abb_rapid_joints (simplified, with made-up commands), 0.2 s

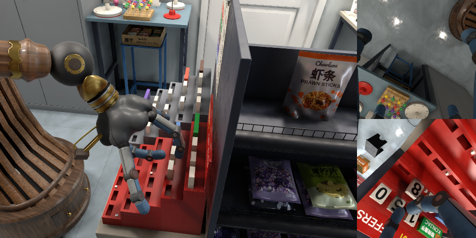R joints 52 87 -105 92 61 -46 -47, 884 -303 187, 58 11 -81, -19 98 0, 195, tips 0 -142 158, -10 0 160, 0 140 160, -46 0 179. L joints -9 100 80 117 -104 -95 -20, 426 612 404, 0 0 -100, 0 -100 0, 195, tips 0 110 179, 110 0 179, 0 -110 179, -110 0 179. Torso joints 381. Camera 1040 -727 665, -21 75 -62, 96 29 4
T_ROB_R: MoveAbsJ [51.6,87.3,-104.9,92.3,61.3,-45.8,-46.6], v10, fine, tool0;
T_ROB_R: g_MoveTo 195.4;
T_ROB_R: Set_thumb [0.0,-141.5,157.9];
T_ROB_R: Set_index [-10.3,0.0,160.2];
T_ROB_R: Set_middle [0.0,140.3,160.4];
T_ROB_R: Set_ring [-45.7,-0.1,179.3];
T_ROB_L: MoveAbsJ [-9.0,100.3,79.5,117.1,-103.8,-94.5,-19.6], v10, fine, tool0;
T_ROB_L: g_MoveTo 195.4;
T_ROB_L: Set_thumb [0.0,109.8,178.8];
T_ROB_L: Set_index [109.8,0.0,178.8];
T_ROB_L: Set_middle [0.0,-109.8,178.8];
T_ROB_L: Set_ring [-109.9,0.0,178.8];
Set_torso [381.0];

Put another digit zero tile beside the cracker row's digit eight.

T_ROB_R: MoveAbsJ [50.0,88.8,-104.1,95.5,60.2,-48.5,-42.0], v200, fine, tool0;
T_ROB_R: Set_thumb [0.0,-141.7,157.6];
T_ROB_R: Set_index [-10.5,0.0,159.9];
T_ROB_R: Set_middle [0.0,140.0,160.7];
T_ROB_R: Set_ring [-45.1,-0.1,178.7];
T_ROB_L: MoveAbsJ [-8.9,100.5,79.3,116.9,-104.1,-94.7,-19.5], v20, fine, tool0;
Set_torso [378.0];
